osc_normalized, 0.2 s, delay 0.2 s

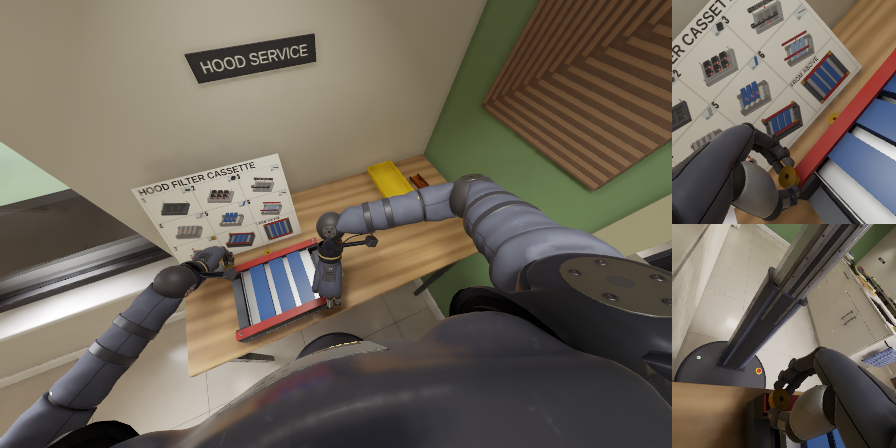R 283 -72 88, -1 0 -100, -92 38 0, 20, tips 16 30 124, 24 65 126, 6 65 126, -10 43 55, -22 42 51. L 454 219 88, 0 1 -100, -98 21 0, 20, tips 15 -28 124, 23 -64 125, 6 -64 125, -10 -43 56, -22 -41 51. Base. Head -18 58. Camera 114 -21 747, 50 -16 -85, -31 -95 0

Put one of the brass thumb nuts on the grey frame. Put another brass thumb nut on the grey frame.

[-0.001, -0.009, -0.001, 0.002, -0.003, -0.470, 0.88, 0.000, 0.000, 0.000, 0.000, 0.000, 0.000, 0.000, 0.000, 0.000, 0.000, 0.000, 0.000, 0.000, 0.000, 0.000, 0.001, -0.003, 0.003, -0.009, -0.002, -0.488, 0.88, 0.000, 0.000, 0.000, 0.000, 0.000, 0.000, 0.000, 0.000, 0.000, 0.000, 0.000, 0.000, 0.000, 0.000, 0.000, 0.000, 0.000, 0.000, 0.000, 0.000]
